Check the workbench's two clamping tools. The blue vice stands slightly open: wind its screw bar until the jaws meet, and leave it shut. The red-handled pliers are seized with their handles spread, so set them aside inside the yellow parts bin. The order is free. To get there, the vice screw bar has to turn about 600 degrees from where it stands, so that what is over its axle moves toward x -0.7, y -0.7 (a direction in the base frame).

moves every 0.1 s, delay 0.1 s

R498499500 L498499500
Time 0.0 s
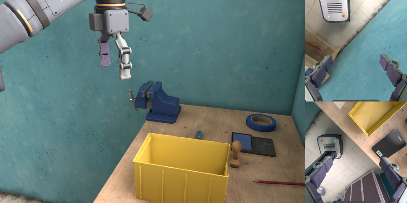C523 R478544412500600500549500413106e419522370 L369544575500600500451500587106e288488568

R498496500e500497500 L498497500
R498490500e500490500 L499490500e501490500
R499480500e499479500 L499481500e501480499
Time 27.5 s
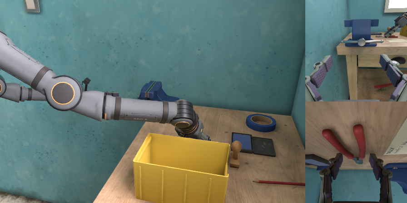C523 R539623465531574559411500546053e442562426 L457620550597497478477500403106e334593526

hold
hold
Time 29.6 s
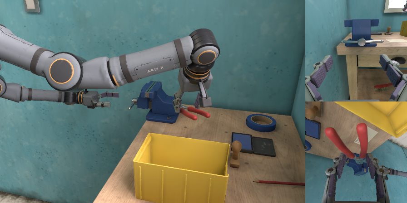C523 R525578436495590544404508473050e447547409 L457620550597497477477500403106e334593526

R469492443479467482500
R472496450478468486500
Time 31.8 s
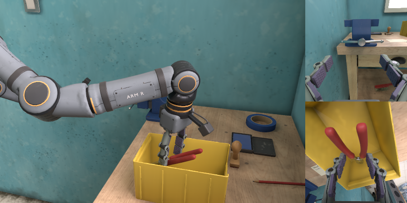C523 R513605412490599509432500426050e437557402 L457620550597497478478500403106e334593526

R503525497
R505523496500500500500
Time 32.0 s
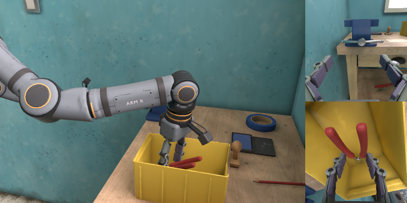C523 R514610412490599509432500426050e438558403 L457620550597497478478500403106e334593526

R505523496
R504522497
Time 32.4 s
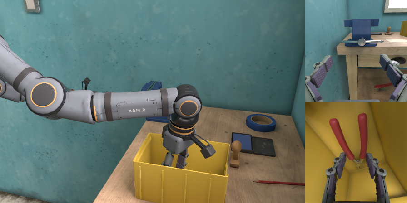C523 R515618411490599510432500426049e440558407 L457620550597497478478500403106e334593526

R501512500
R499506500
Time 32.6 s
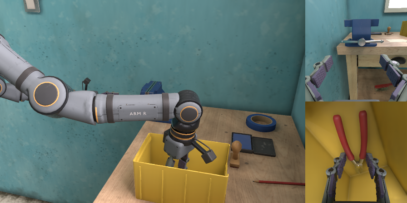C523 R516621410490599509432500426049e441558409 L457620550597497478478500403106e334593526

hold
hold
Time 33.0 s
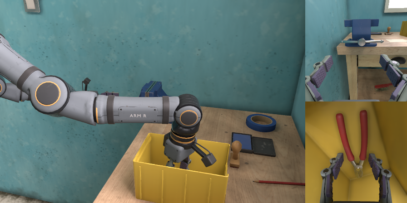C523 R516622410490599509432500426062e440558409 L457620550597497478477500403106e334593526

hold
R498489500
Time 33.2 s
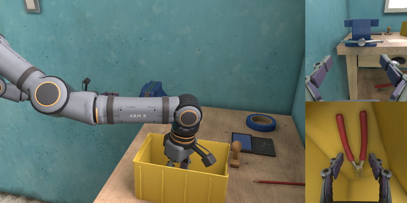C523 R516622410490599509432500427062e440558409 L457620550597497478477500403106e334593526

R499478500
R499462500
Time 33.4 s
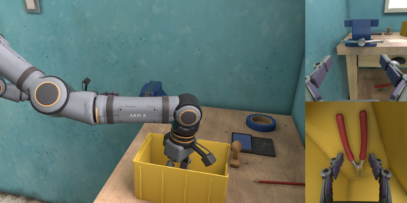C523 R516620410490599509432500427062e440558408 L457620550597497478477500403106e334593526

R498449500
R498439500
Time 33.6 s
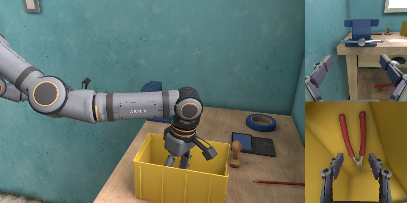C523 R516614410491599509432500427062e440557406 L457620550597497477477500403106e334593526

R497433501501500499500
R494432501501501497500
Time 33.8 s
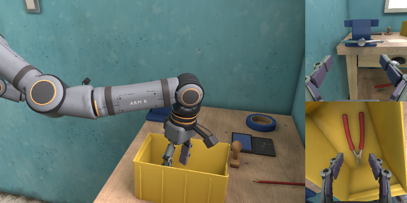C523 R516604410491599509432500427062e440555404 L457620550597497477477500403106e334593526

R488434502501501495540
R475443504501501495540
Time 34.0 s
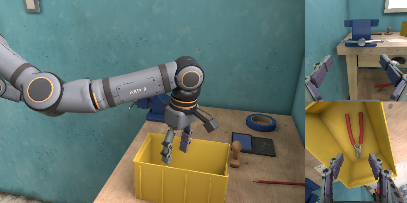C523 R516594411494599509432502427063e439553400 L457620550597497477477500403106e334593526

R462454506502500497540
R457467508502500500535
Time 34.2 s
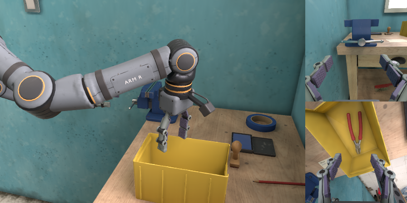C523 R511586411497600509431505427083e436551392 L457620550597497477477500403106e334593526

R461477507
R473486506
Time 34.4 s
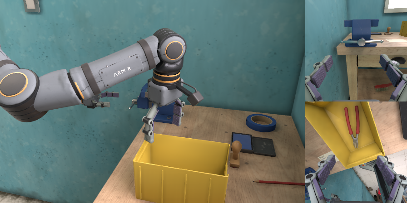C523 R505582412497599510432505427106e431546384 L456620550597496477477500403106e334593526

hold
hold
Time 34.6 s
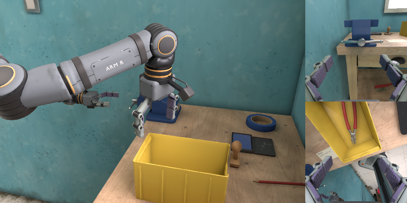C523 R502580413497599510432505427106e430544382 L456620550597496477477500403106e334593526

hold
R497499500501500501500
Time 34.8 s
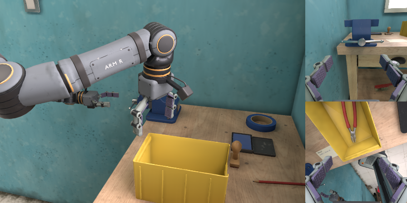C523 R502580413496599511432505427106e429543381 L457620550597497478477500403106e334593526

hold
hold
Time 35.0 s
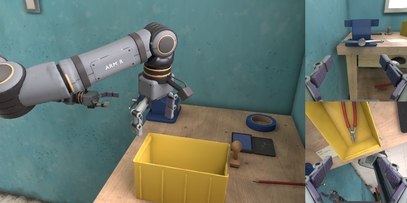C523 R502580413495599511432505427106e429543381 L457620550597497478477500403106e334593526

hold
hold
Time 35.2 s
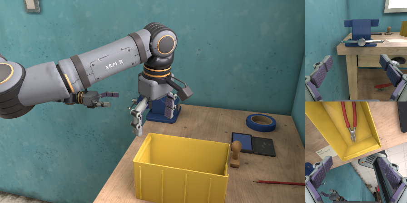C523 R502580413495599511432505427106e429543381 L457620550597497478477500403106e334593526

hold
hold
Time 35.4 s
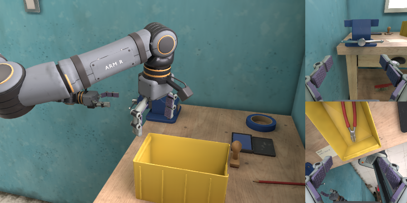C523 R502580413495599511432505427106e429543381 L457620550597497478477500403106e334593526

hold
hold
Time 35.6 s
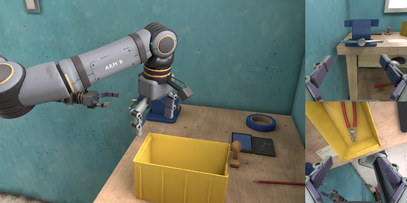C523 R502580413495599511432505427106e429543381 L457620550597497477477500403106e334593526

hold
hold
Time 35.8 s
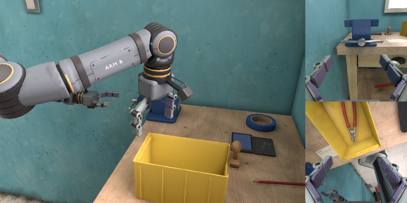C523 R502580413495599511432505427106e429543381 L457620550597497477477500403106e334593526

done
